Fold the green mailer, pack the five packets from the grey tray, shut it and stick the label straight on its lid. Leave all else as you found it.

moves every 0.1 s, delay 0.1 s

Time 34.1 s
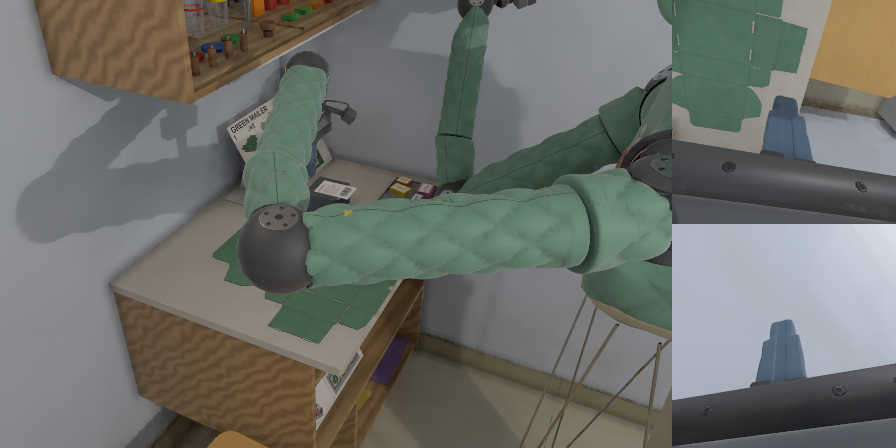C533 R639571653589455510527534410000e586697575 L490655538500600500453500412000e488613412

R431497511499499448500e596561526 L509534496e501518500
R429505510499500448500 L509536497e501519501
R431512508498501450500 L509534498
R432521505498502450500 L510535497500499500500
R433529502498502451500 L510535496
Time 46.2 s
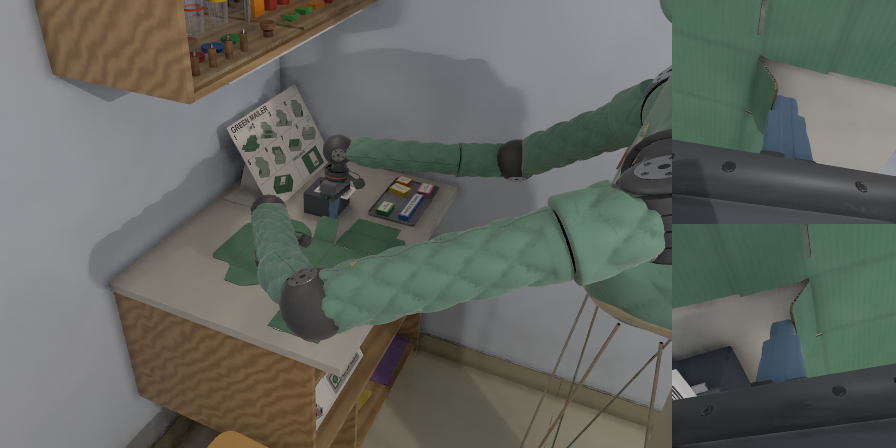C533 R502745633493599486456484412000e633694630 L468745565508599514456516412000e497659439

R488509470485500508500 L516510527516500492500e514528510
R489514472489500506500 L516513525512500494500e514526517
R489520473493500504500 L514519524508500497500e514523524
R491517481 L510517518504500499500e511516524
R495509490
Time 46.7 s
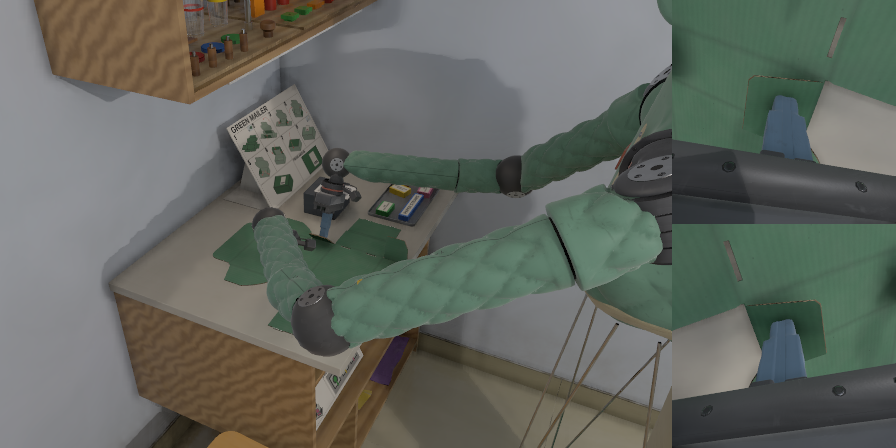C533 R495752618481591463459459419000e632701622 L475752580519591537459541419000e502670442

L502501501
hold
hold
R501498499
R501498499
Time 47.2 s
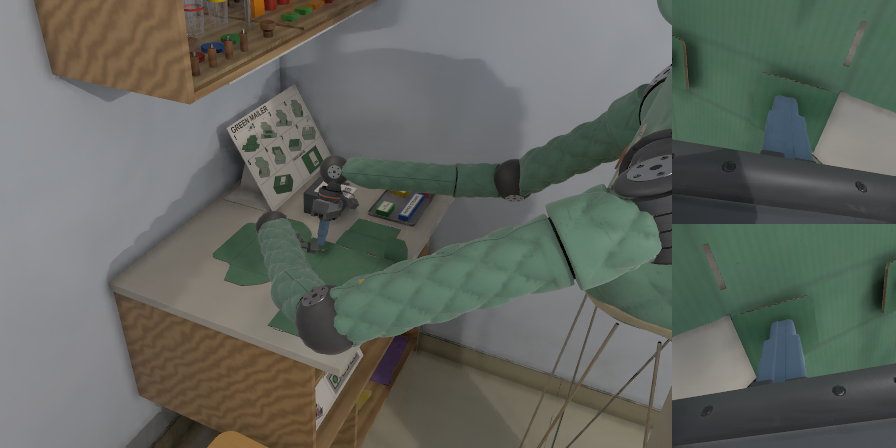C533 R493754616481591463459458419000e630702620 L476754582519591538459542419000e503671444

R502497499
hold
hold
hold
R509479514508500496500 L495487490495500503500
